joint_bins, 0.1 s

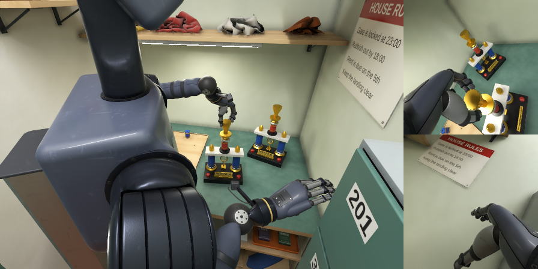R joints -11 12 -38 128 -70 -45 63, 468 -83 1138, 84 -2 -54, 54 -2 84, 96, tips 15 -12 123, 21 106 124, 4 106 125, -13 107 122, -28 104 102. L joints -13 67 13 132 41 -83 57, 423 403 1124, 0 0 -100, -91 -40 0, 46, tips 15 -16 125, 24 -77 125, 7 -78 125, -10 -41 63, -21 -39 59. Torso joints 878. Base. Camera 78 -360 1602, 24 80 -55, 96 -29 -1

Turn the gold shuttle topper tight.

128 128 128 128 128 128 128 255 128 128 128 128 128 128 128 128 128 128 128 128 128 128 128 148 121 110 127 119 105 149 124 128 128 128 128 128 128 128 128 128 128 128 128 128 128 128 128 128 128 128
